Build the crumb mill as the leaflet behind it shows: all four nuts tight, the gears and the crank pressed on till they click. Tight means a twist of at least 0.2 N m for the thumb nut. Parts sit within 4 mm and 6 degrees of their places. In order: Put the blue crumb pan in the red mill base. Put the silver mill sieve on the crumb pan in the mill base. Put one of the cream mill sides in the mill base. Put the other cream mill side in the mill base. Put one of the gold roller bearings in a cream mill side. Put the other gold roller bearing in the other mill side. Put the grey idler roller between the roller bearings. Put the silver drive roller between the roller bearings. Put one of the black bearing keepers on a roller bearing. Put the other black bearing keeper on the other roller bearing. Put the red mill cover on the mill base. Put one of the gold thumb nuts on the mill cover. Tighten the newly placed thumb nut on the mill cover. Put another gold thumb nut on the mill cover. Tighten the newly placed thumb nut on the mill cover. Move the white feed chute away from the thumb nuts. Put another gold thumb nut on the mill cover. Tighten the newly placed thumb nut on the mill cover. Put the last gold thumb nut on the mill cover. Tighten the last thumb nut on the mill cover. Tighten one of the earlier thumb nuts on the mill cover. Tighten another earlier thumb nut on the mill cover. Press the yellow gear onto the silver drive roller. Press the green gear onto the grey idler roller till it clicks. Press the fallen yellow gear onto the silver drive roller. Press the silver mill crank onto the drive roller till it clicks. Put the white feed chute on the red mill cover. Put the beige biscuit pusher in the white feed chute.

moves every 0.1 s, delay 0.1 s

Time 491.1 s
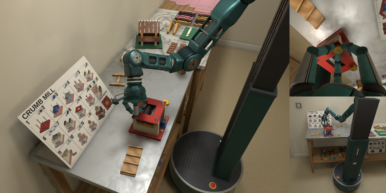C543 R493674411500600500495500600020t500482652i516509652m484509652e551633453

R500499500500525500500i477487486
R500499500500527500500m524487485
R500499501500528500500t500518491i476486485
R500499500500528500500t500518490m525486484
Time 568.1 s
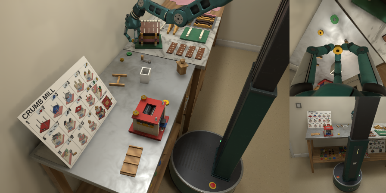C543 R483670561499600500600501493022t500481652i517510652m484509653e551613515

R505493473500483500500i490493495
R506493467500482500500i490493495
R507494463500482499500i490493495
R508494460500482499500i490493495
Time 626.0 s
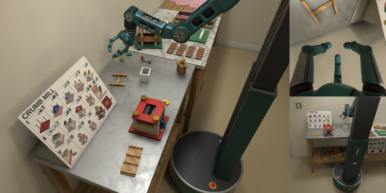C543 R459663513437574477444436447039t500472652i524514652m476514653e546620493

hold
hold
R500500500
R501499503502497499500
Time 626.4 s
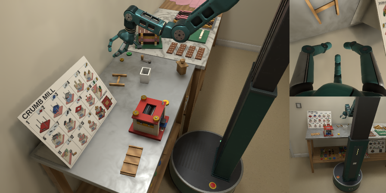C543 R459663513437574477445436446039t500472652i524514652m476514653e546620493

R501497508504490498500
R502495512506484497500
R502494514507483497500
R503494514507483497500
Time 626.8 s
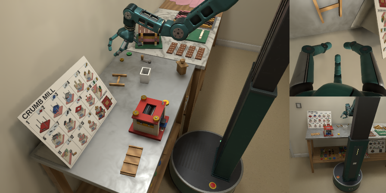C543 R460662517444578472453442433039t500472652i524514652m476514653e544617496

R503493514506483497500
R503493514507484497500
R503492514508484497500
R503491515507484496500
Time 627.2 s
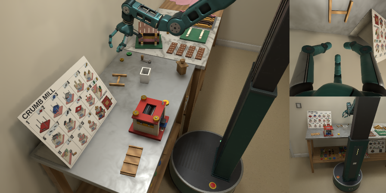C543 R461659523455583468470452418039t500472652i524514652m476514653e541613500

R503491516507484496500
R503490517508484497500
R503489516508484497500
R503488517508484496500
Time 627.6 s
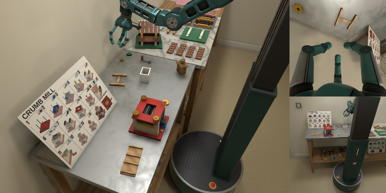C543 R463654531469590468492464407039t500472652i524514652m476514653e538608503

R502488518508484496500
R502487518508485496500
R501485518509485496500
R501484519509484496500
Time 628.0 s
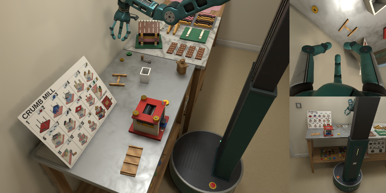C543 R464650538481594473510474404039t500472652i524514652m476514653e534602507

R500483519509484496500
R499482519509485496500
R498482520510485497500
R497481520510485497500
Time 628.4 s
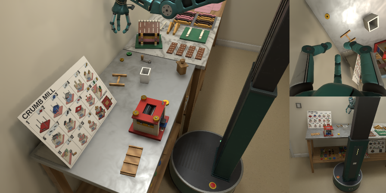C543 R464642546492598483532486406039t500472652i524514652m476514653e531595509

R497481519510486496500
R496483518509487497500
R495487516508488498500
R496492512506492498500
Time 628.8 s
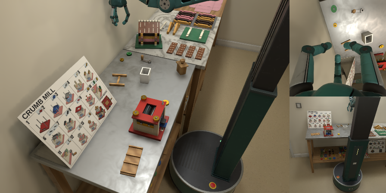C543 R463635555499600496551497414039t500472652i524514652m476514653e529589511

R498497505503496499500
R500500500501499500500
hold
hold
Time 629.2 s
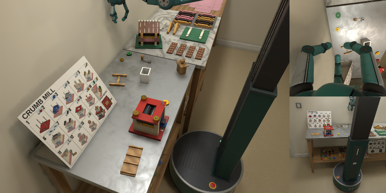C543 R462633557500600500555500417039t500472652i524514652m476514653e529588511

R500500500
hold
R500502500
R500507500e500508500
R500512500e500514500
